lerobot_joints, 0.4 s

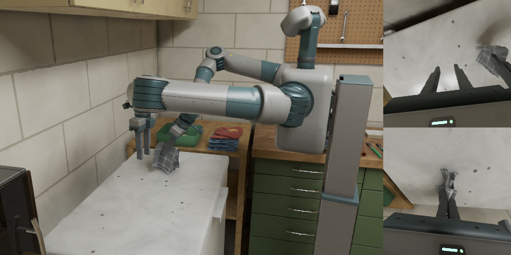R joints 105 6 -125 108 -121 62 -67, 636 24 102, 52 2 -85, -4 100 -1, 3. L joints 100 38 -107 98 -84 78 60, 636 211 161, 2 0 -100, 2 -100 0, 45. Torso joints 763. Base. Camera -35 1243 665, 38 -87 -30, -91 -40 1
{"right_j1.pos": 104.7, "right_j2.pos": 6.1, "right_j3.pos": -124.9, "right_j4.pos": 107.8, "right_j5.pos": -120.8, "right_j6.pos": 61.8, "right_j7.pos": -67.4, "right_grip.pos": 2, "left_j1.pos": 100.5, "left_j2.pos": 37.5, "left_j3.pos": -106.6, "left_j4.pos": 98.0, "left_j5.pos": -84.3, "left_j6.pos": 78.1, "left_j7.pos": 59.8, "left_grip.pos": 35, "t1.pos": 763.2, "forward.pos": 0.0, "left.pos": 0.0, "turn_left.pos": 0.0}

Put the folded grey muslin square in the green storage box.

{"right_j1.pos": 108.6, "right_j2.pos": 8.3, "right_j3.pos": -124.0, "right_j4.pos": 109.1, "right_j5.pos": -116.2, "right_j6.pos": 60.5, "right_j7.pos": -70.9, "right_grip.pos": 4, "left_j1.pos": 102.7, "left_j2.pos": 49.0, "left_j3.pos": -108.0, "left_j4.pos": 112.5, "left_j5.pos": -90.1, "left_j6.pos": 77.2, "left_j7.pos": 62.8, "left_grip.pos": 40, "t1.pos": 764.4, "forward.pos": 0.0, "left.pos": -0.1, "turn_left.pos": 0.0}
